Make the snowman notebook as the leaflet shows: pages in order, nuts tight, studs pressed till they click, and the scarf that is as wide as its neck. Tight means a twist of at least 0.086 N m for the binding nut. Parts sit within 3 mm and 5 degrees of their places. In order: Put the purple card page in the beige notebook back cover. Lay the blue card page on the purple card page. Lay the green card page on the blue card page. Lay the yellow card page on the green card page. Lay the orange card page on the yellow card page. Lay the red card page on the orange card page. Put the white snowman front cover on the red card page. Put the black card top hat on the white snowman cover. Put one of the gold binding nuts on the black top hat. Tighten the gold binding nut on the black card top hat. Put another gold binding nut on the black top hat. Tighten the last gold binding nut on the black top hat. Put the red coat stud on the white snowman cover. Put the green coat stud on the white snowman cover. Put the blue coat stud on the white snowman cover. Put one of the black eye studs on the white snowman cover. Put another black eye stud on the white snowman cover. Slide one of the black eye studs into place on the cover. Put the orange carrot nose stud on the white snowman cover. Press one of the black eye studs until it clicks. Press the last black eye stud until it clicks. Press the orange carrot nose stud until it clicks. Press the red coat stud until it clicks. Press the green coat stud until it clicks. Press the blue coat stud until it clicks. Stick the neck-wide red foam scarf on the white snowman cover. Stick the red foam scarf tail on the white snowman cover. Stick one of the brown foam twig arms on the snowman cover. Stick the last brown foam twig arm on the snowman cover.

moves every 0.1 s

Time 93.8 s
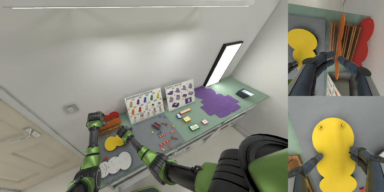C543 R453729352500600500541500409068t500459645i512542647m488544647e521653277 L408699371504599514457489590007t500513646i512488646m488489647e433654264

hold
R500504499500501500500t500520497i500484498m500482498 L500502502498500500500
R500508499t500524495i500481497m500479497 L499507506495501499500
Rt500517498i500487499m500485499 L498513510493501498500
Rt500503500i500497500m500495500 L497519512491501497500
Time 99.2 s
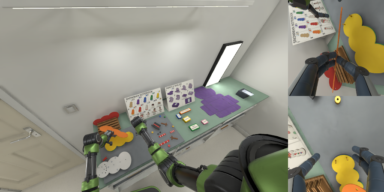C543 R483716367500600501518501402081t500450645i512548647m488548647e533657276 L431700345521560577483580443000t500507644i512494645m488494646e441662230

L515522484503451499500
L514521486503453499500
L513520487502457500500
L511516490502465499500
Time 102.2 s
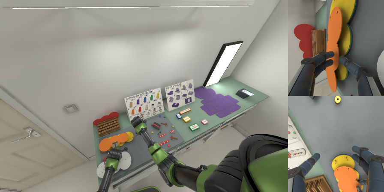C543 R482716367500600501518501402081t500450645i512548647m488548647e533657276 L437729334468557575523582447011t500515645i512487646m488486646e441662217

L502499495494500498500
L505497490489500495500
L507494484485501494500
L508485481485504494500
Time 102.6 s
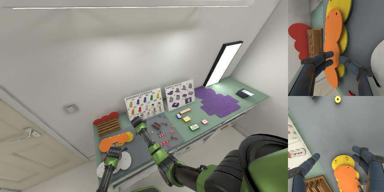C543 R482716367500600501518501402081t500450645i512548647m488548647e533657276 L439728331470565570526576440012t500516645i512486646m488486646e441662218

R500499499 L505476483486509495500t500497500i500503500m500502500
R496500497500499500500 L498463495488519497500t500496499i500503499m500502499
R489501494500498500500 L489453509489529499500t500498500i500502500m500502500
R478504489499495500500 L482447523491539501500t500496498i500504499m500503499
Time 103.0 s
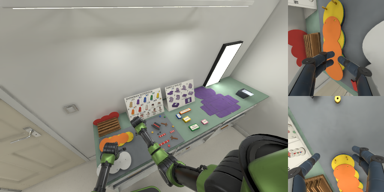C543 R481716366500600501519501402081t500450645i512548647m488548647e532657276 L439719329484576563518565426007t500513645i512488646m488488646e442662220

R467506485499492500500 L477446532492545503500t500500501i500500501m500501501
R459508481499490500500 L474449537493549506500t500497499i500502499m500501499
R454509478500489500500 L472454539493551508500t500502501i500499501m500498501
R453508477500489500500 L472462540491552511500i500499500m500500501
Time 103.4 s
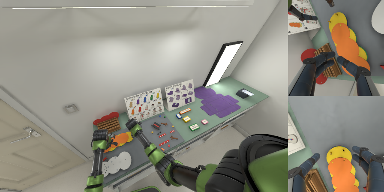C543 R470719361501600500527500404081t500450645i512548647m488548647e528656276 L432704339511580558476559423004t500511645i512490646m488489646e441662235

R455508478500489501500 L472469542489554514500t500502501
R464507481499491501500 L472477543487555516500
R474504487499493501500 L473484545485556516500
R485502492 L473490545485556517500
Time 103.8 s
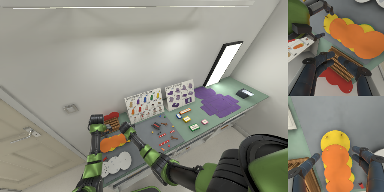C543 R458721355500600500537499407081t500450645i512548647m488548647e524654277 L424696352527589536429543445007t500513646i512489646m488489647e437656259

L474494545487557518500
L474498544491557519500
R500499498 L474502544496558519500
L474505544501558518500
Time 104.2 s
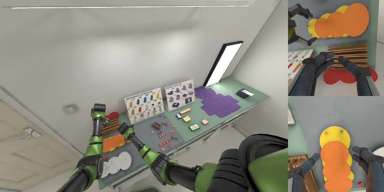C543 R456721354500600499539499408081t500450645i512548647m488548647e523654276 L415696366523597508403523494007t500513646i512488646m488489647e434646277

L474508544505559517500
L475508543508559516500
L475508543511558515500
L476505541513556513500
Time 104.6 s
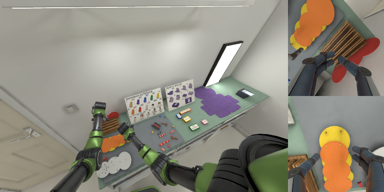C543 R456721354500600499539499408081t500450645i512548647m488548647e523654276 L407698379510600503416507555007t500513646i512488646m488489647e432642283

L477504537513551510500
L482501530512540507500
L486499521509529505500
L493499512
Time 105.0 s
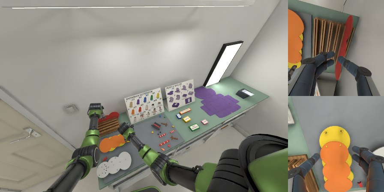C543 R456721354500600499539499408081t500450645i512548647m488548647e523654276 L400699390503599510451493587007t500513646i512488646m488489647e428639285

L497499505504508501500
hold
hold
hold
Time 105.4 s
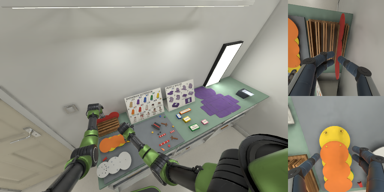C543 R456721354500600499539499408081t500450645i512548647m488548647e523654276 L399699392503599513457490590007t500513646i512488646m488489647e427639284

hold
R497501498
R491502496
R481506492501499500500
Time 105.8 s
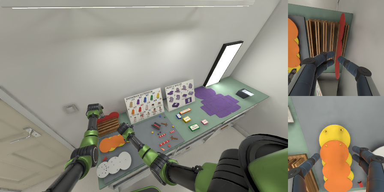C543 R454722353500600499539499408081t500450645i512548647m488548647e522654276 L399699392503599513457489590007t500513646i512488646m488489647e427639284

R472509489
R468512488
R468515488
R475517491501500500500
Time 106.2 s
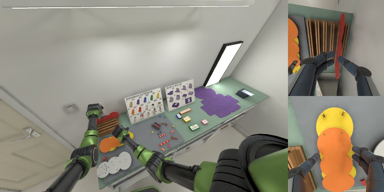C543 R445726350501600500540500408081t500450645i512548647m488548647e517651278 L399699392503599513457489590007t500513646i512488646m488489647e427639284

R484518493
R493516496
R498512497
R501507498
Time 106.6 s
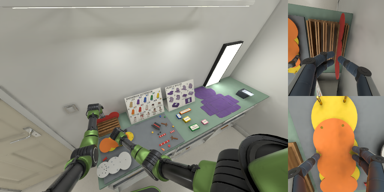C543 R442731349501600500540500408081t500450645i512548647m488549647e512649280 L399699392504599513457489590007t500513646i512488646m488489647e427640284

hold
hold
Rt500505500i500496500m500496500
Rt500512500i500489500m500489500
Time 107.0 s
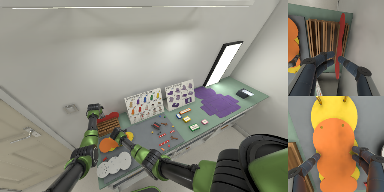C543 R441731349501600500540500408078t500452645i512547646m488548646e512648280 L399699392503599513457489590007t500513646i512488646m488489647e427639285

Rt500505500i500496500m500496500
Rt500511500i500491500m500490500
Rt500517498i500485499m500485499
Rt500518498m500484499
Ri500485499
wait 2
R502500499
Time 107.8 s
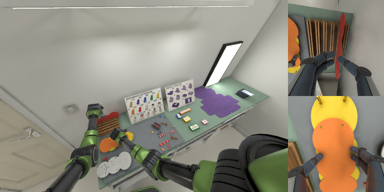C543 R441731349501600500540500408068t500459645i512543646m488544646e512648280 L399699392504599513457489590007t500513646i512488646m488489647e427639285

R503496499
R507488499
R512481499
R519478500
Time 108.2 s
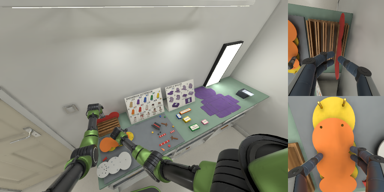C543 R444728349501600500540500408068t500459645i512543647m488544647e514650278 L399699392504599513457489590007t500513646i512488646m488489647e427639284

R524481502
R526489505
R525496507
R519501507
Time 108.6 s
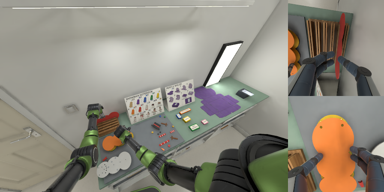C543 R451724351500600501540500408068t500459645i512543647m488544647e520653276 L399699392504599513457489590007t500513646i512488646m488489647e427640285

R513503505
hold
hold
hold
hold
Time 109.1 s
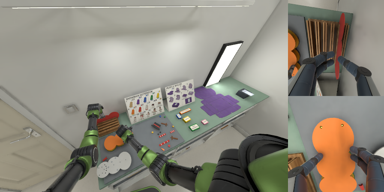C543 R453725352501600500540500408068t500459645i512543647m488544647e521654276 L399699392504599513457489590007t500513646i512488646m488489647e427639284

R501499499500499501500
R501500499
R501501499
R501502499
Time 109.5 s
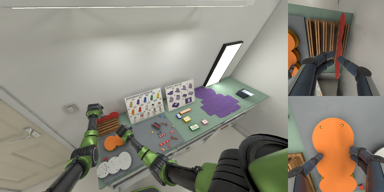C543 R453726352500600500540500409068t500459645i512543647m488544647e522654276 L399699392504599513457489590007t500513646i512488646m488489647e427639284

R501502499
R501502499
R501502499
R501501499
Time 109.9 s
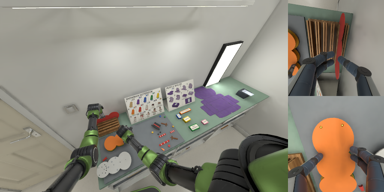C543 R453727352500600500540500409068t500459645i512543647m488544647e522654276 L399699392504599513457489590007t500513646i512488646m488489647e427639284

hold
hold
R501501499
R501503499
R501505499
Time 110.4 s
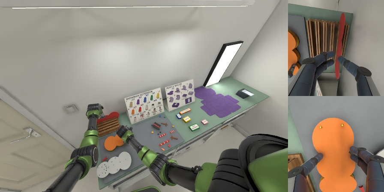C543 R453727352500600500540500409068t500459645i512543647m488544647e522654276 L399699392504599513457489590007t500513646i512488646m488489647e427639284

R500506499
hold
hold
hold
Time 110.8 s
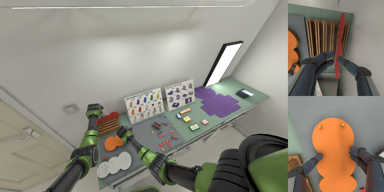C543 R453729352500600500540500409068t500459645i512543647m488544647e521653276 L399699392504599513457489590007t500513646i512488646m488489647e427639284

hold
R501503499t500520496i500483498m500482498 L501502503499500500500
R502506499t500524495i500480497m500479497 L501506507498501499500
R502506499t500517498i500486499m500485499 L500513512497501499500
Rt500503500i500497500m500496500 L499519514496501498500
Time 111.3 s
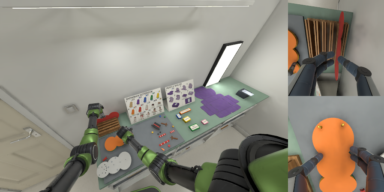C543 R453730352500600500540500409068t500459645i512543647m488544647e521653277 L399701394504599512458491590007t500513646i512488646m488489647e426636288

Rt500493500i500504500m500503500 L499521512
Rt500492500i500506500m500504500 L500520507498500499500
R501497499t500491500i500507500m500505500 L501515502
R501493499t500496500i500504500 L501510499t500496500i500504500m500505500
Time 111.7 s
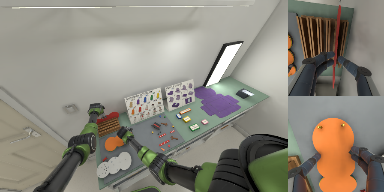C543 R453731352500600500540500409078t500452645i512547647m488547647e521653276 L399708397506599508458495591007t500513646i512488646m488489647e424628295

R502484499t500499500i500501500m500501500 L502505498t500495500m500506500
R504475500 Lt500495500i500504500m500506499
R513469505500502500500 Lt500495500i500505500m500504499
R525468511500505500500 L501499498t500495498i500503499m500505498
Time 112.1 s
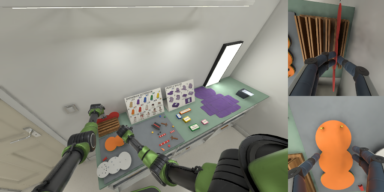C543 R454725352500600501540501408081t500450645i512548647m488548647e523654276 L399709397506599509458495591000t500509646i512492647m488493647e424626297

R542474519500510500500 Lt500487493i500509496m500512495
R555482525500513500500 Lt500479487i500516491m500519490
R562487529500514500500 Lt500477485i500518490m500521489
R562491529500514500500 Lt500477486
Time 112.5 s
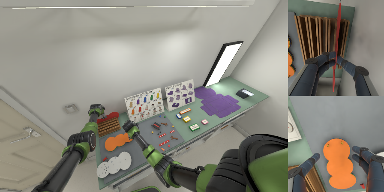C543 R468718359499600501529501404081t500450645i512548647m488548647e529656275 L399710397506599508458495591000t500507644i512494646m488494647e424626297

R552493524500512500500 Lt500478487
R538495517500509500500
R522497509
R511498504
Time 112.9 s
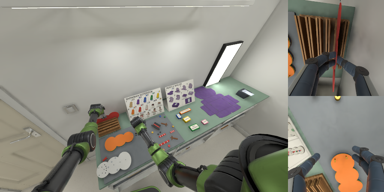C543 R482716366499600500519501402081t500450645i512548647m488548647e533657275 L398710397506599508458495591000t500507644i512494646m488494647e423626296

hold
hold
R501499499
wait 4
L501497497
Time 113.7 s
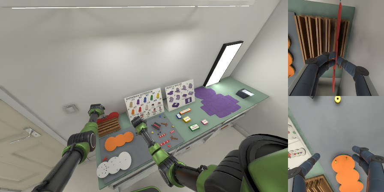C543 R483716366499600500518501402081t500450645i512548647m488548647e533657275 L398710397506599508458495591000t500507644i512494646m488494647e423626297

hold
hold
hold
hold
L501494498
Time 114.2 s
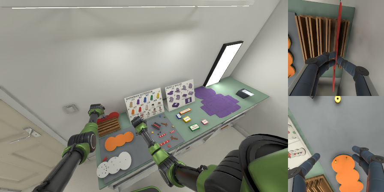C543 R483716366499600500518501402081t500450645i512548647m488548647e533657275 L398709397506599509458495591000t500507644i512494646m488494647e424627296

L501487498
L501476498
L501465496
L502453495
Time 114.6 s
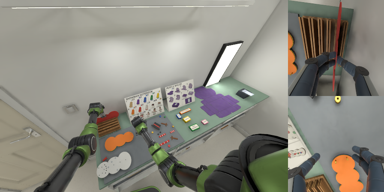C543 R483716366499600500518500402081t500450645i512548647m488548647e533657275 L399704396506599509458495591000t500507644i512494646m488494647e424630293

L504444491
L506436487
L509433482498499499500
L513440476492495497500
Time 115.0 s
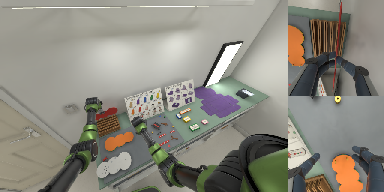C543 R483716366499600500518500402081t500450645i512548647m488548647e533657275 L400686394506599509458494590000t500507644i512494646m488494647e426636288

L516452473486489494500
L518473470479481489500
L519489470475474485500
L518501470474467482500
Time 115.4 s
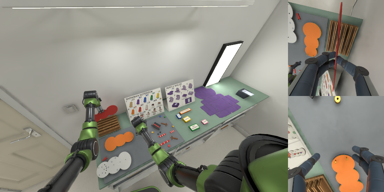C543 R483716366499600500518501402081t500450645i512548647m488548647e533657275 L405675385515599494445514582000t500507644i512494646m488494647e426633291

L518508470475463481500
L517511469479460480500
L517513469483458480500
L516515468487457480500t500479489i500518491m500521489
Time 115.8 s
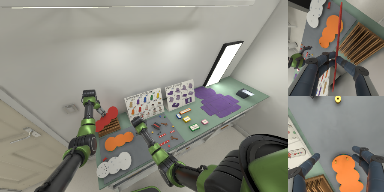C543 R483716366499600500518500402081t500450645i512548647m488548647e533657275 L411678375541590483424544548000t500507644i512494646m488494647e424630293

L516516469490456481500
L516517469493455481500
L517518470496454482500
L517519470499453484500
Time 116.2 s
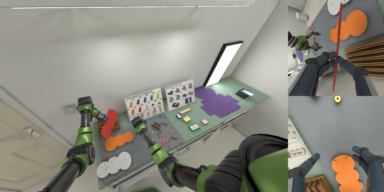C543 R483716366499600500518500402081t500450645i512548647m488548647e533657275 L417683367563578501422563505000t500507644i512494646m488494647e423639284

L517519470500452485500
L518520469502452487500
L518520469503452488500
L519521470504452491500
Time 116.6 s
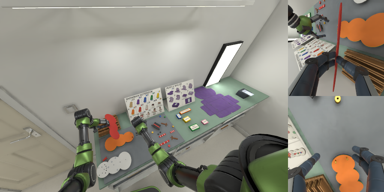C543 R483716366499600500518500402081t500450645i512548647m488548647e533657275 L422689359564568536439573469000t500507644i512493646m488494647e428652264

L519521471505451492500
L519521472505451494500
L519521472505451495500
L519521473505451496500
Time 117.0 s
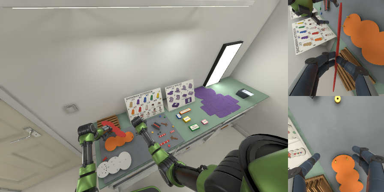C543 R483716366499600500518500402081t500450645i512548647m488548647e533657276 L427696351541562567467579448000t500507644i512493646m488494646e437661242

L519521474504451497500
L519521475504452498500
L518520477503454499500
L516520478502456500500
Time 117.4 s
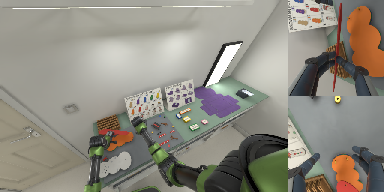C543 R482716367499600500518501402081t500450645i512548647m488548647e533657276 L432703345503558581497581442000t500507644i512493646m488494646e442662224

L515518481502460500500
L512515484502468500500
L509511488501477500500
L505506493501486499500
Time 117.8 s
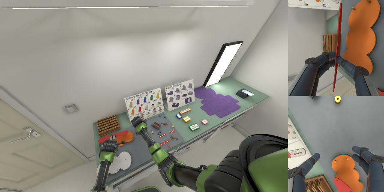C543 R482716367499600500518501402081t500450645i512548647m488548647e533657276 L435708340472557577519582446000t500507644i512493646m488494646e442662220

hold
L501500498
hold
hold
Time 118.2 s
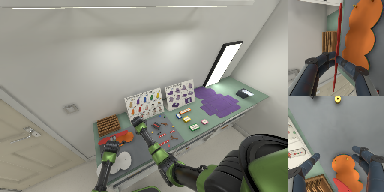C543 R483716367499600500518501402081t500450645i512548647m488548647e533657276 L436709339468557576523582448000t500507644i512493646m488494646e441662220

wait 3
L500500500500500501500i500519490
hold
hold
L500500500
hold
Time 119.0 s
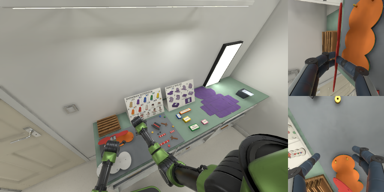C543 R483716367499600500518501402081t500450645i512548647m488548647e533657276 L435709339468557576522582448000t500507644i512493646m488494646e441662220

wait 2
L501503499
L501508498
L501516497500499499500
L502523495
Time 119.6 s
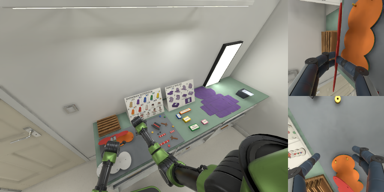C543 R482716367499600500518501402081t500450645i512548647m488548647e533657276 L435711339468557576522582448000t500507644i512493646m488494646e441662220

L503529491
L505531488
L506532486
L506531486
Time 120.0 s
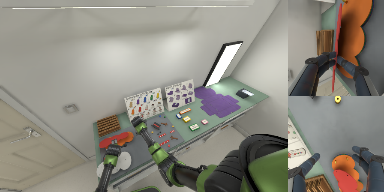C543 R482716367499600500518501402081t500450645i512548647m488548647e533657276 L437720336467557575523582448000t500507645i512494646m488494646e441662218

L505526489
L503519492t500483491i500513493m500516492
L502511495t500494497i500504498m500506498
Lt500500499i500499500m500499500
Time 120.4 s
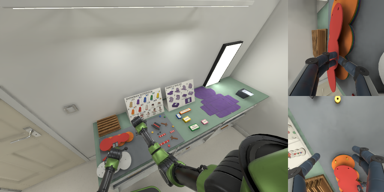C543 R482716367499600500518501402081t500450645i512548647m488548647e533657276 L438728334467557575523582448000t500510646i512495645m488494646e441662217

Lt500501499i500497500m500497500
L501500499499500500500t500501499i500496500m500496500
Lt500502499i500495500m500495500
Lt500504500i500494501m500492500
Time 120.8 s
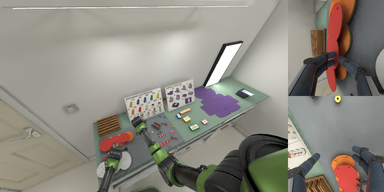C543 R482716367499600500518501402081t500450645i512548647m488548647e533657276 L438728333467557575523582447004t500512645i512491645m488491646e441662217

Lt500504500m500494500
Lm500497500
Lt500501500
Li500499500
L501499497498500499500
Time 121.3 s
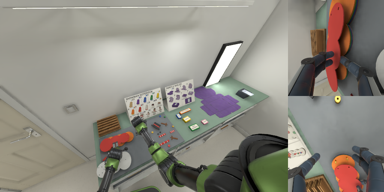C543 R483716367499600500518501402081t500450645i512548647m488548647e533657276 L438728333467558575523582447013t500516645i512487646m488485646e441662217

L503498493496500498500
L506495485494500497500
R500499499 L509492478492501497500
R496500497500499500500 L511485473493502497500
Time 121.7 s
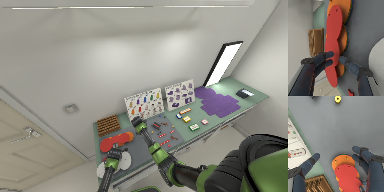C543 R482716367499600500518500402081t500450645i512548647m488548647e533657276 L439727330469562572525578443013t500516645i512486646m488485646e441662216

R490501494500498500500 L509478474494506498500t500505500i500494500m500495500
R478503489500495500500 L505477477494514498500t500513500i500486500m500487500
R468505484500492499500 L499478482493524498500t500521500i500479500m500479500
R459507480500490499500 L494483484491533498500t500526500i500474500m500474500
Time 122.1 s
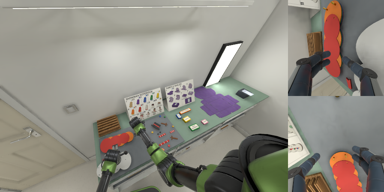C543 R477717364499600500522500402081t500450645i512548647m488548647e531656276 L441721323479568570519573435035t500527646i512475646m488475647e440661210

R455508478500488499500 L492486485489540499500t500523500i500476500m500476500
R453508477500488500500 L491489484488545500500
R455507478500489500500 L491491484487549502500
R464506482500491500500 L491493484487552503500
